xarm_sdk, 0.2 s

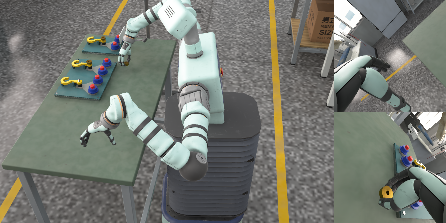R 431 -415 841, 1 0 -100, 58 81 0, 22, tips 13 21 104, 18 57 105, 3 55 105. L 392 426 1088, 0 0 -100, -100 0 0, 81, tips 13 10 103, 18 -89 104, 3 -89 105. Base. Camera 100 1316 2022, 5 -75 -66, -100 -4 -2
right.set_servo_cartesian([430.8, -414.5, 840.7, 179.8, 0.2, 144.6])
right.set_gripper_position(227)
right.move_thumb(12.8, 21.5, 104.5)
right.move_index(18.3, 56.7, 105.2)
right.move_middle(2.9, 54.5, 105.2)
left.set_servo_cartesian([392.1, 426.3, 1088.2, 179.9, 0.0, -90.1])
left.set_gripper_position(850)
left.move_thumb(12.7, 10.3, 103.3)
left.move_index(17.8, -89.0, 104.3)
left.move_middle(3.5, -89.5, 105.3)
base.move(0.0, 0.0, 0.0)

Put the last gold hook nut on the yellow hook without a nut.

right.set_servo_cartesian([447.7, -400.0, 885.6, 179.8, 0.2, 144.0])
right.set_gripper_position(69)
right.move_thumb(13.7, 32.8, 101.8)
right.move_index(17.8, 48.9, 103.2)
right.move_middle(3.1, 51.0, 104.2)
left.set_servo_cartesian([391.9, 426.7, 1088.1, 179.9, 0.0, -90.1])
